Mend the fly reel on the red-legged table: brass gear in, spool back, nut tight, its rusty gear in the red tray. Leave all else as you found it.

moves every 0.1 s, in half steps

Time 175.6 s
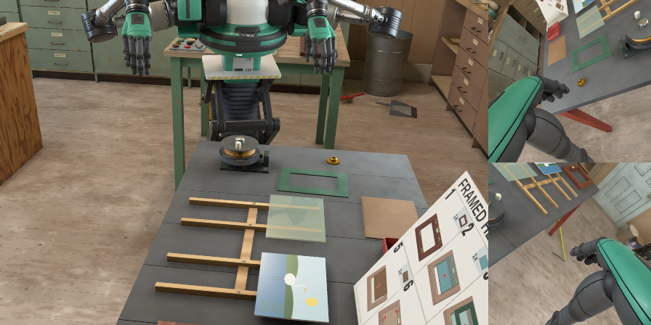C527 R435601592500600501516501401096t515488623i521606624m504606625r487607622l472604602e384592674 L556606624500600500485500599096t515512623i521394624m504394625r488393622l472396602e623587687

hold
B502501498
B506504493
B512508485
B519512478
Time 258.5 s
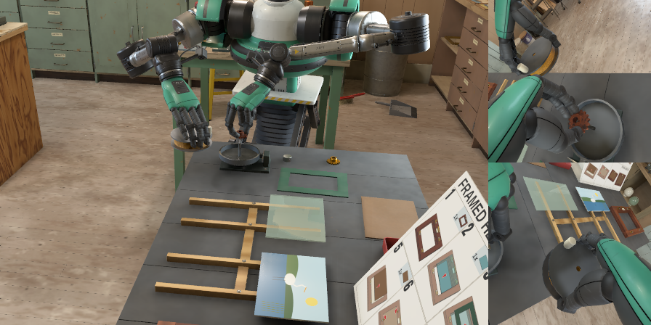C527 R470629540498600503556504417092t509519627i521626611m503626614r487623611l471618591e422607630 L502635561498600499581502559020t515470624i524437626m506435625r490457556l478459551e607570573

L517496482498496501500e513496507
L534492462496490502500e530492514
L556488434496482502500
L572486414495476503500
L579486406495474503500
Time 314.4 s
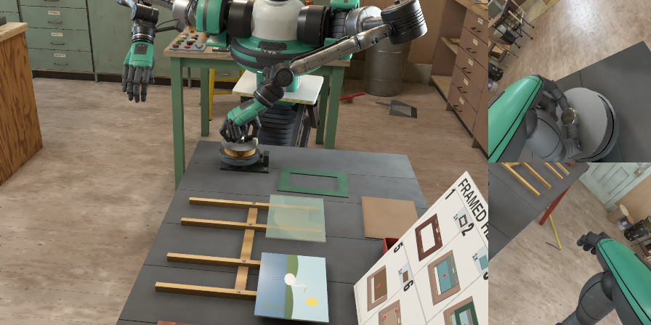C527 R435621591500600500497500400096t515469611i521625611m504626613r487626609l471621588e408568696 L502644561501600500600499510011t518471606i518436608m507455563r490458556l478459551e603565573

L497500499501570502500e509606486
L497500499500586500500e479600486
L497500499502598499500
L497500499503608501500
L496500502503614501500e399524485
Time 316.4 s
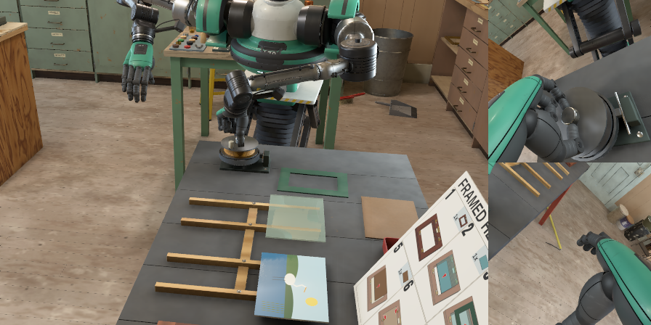C527 R435621591500600500497500400096t515469611i521625611m504626613r487626609l471621588e408569696 L500645561501600500524499403014t518472606i518433608m507455563r490458556l478458550e578587568

L503498496500386500500e608488504
L504498498498386501500t499501500m500501504r500500503l500501501
L504498500499390503500i499499499m500501505r500501504l501503503e592468515
L503500501499396503500m500501507r500501503l501502505e572450516
L502498499501408502500m500500506r500501505l500501503
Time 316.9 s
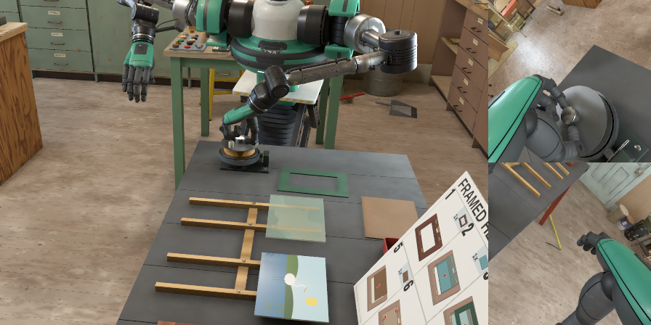C527 R435621591500600500497500400096t515469611i521625611m504626613r487626609l471621588e408568696 L501645560502600500595498469016t517474606i517431608m507456568r490459559l479461554e602579571

L503498501501420502500m500500505l500500505e523440513
L504498503499428503500m500500503r500500504
L504498503498430501500m500500502r500500502l501500504e508470507
L504500503500428500500r500500502
L502498499500424500500r500500502
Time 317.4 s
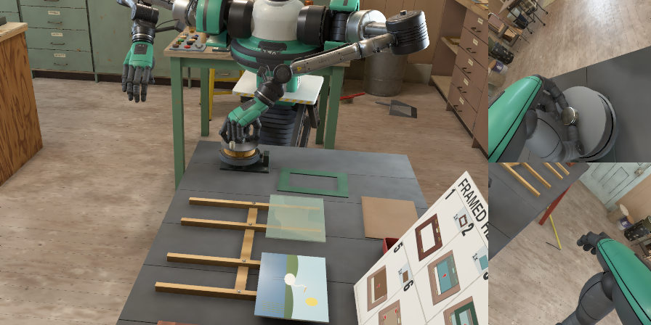C527 R435621591500600500497500400096t515469611i521625611m504626613r487626609l471621588e408569696 L502645561500600501593499537016t517474606i517431607m506456574r490460565l479461559e605570573

L500496500499416498500
L501498502499402498500
L501498502497390499500e423506482
L501498502497384499500
L500500504499382498500e390510488
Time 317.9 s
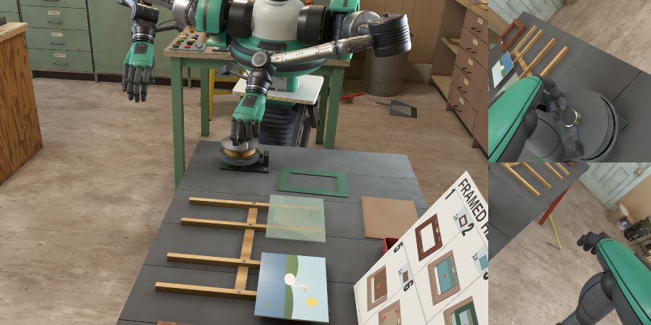C527 R435621591500600500497500400096t515469611i521625611m504626613r487626609l471621588e408568696 L503644561499600501528500596016t517474606i517431607m506456574r490460566l479461560e591571569

L500500504499382498500
L500500504499384498500e397518502
L498500505501384497500e405516509
L498500505503392496500e413506515
L498500505503410496500e432484518
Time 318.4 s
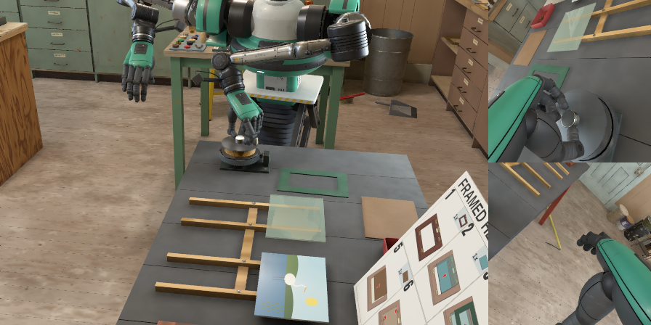C527 R435621591500600500497500400096t515469611i521625611m504626613r487626609l471621588e408568696 L502644562498600500430499572016t517475606i517431607m506456574r490460566l479461560e566575570

L500500504501436497500e450472517
L501498502501468497500
hold
L501498502
hold
